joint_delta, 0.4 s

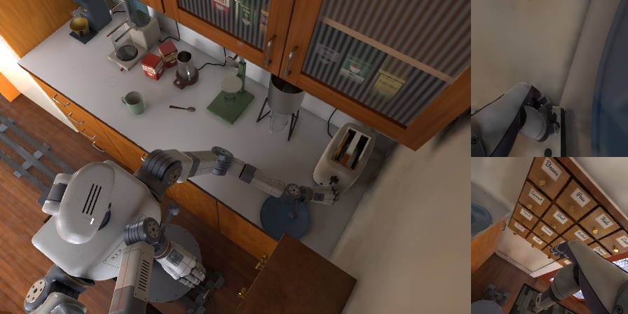R joints 124 3 -86 133 -90 94 -50, 289 50 345, 0 0 -100, 100 0 0, 96, tips 15 -12 123, 21 106 124, 4 106 125, -13 107 122, -28 104 102. L joints 8 39 -2 72 -37 -31 36, 583 645 41, 23 77 -60, -91 -4 -40, 16, tips 15 -25 124, 15 -69 126, 6 -43 75, -10 -40 66, -22 -39 59. Torso joints 850. Base. Camera 464 22 1376, -22 36 -91, 83 56 2

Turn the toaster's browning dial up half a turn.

Rt500500500r500500500 L501502500500503500498484t499497500i500512500m500500500r500500500l500500500 B500500500
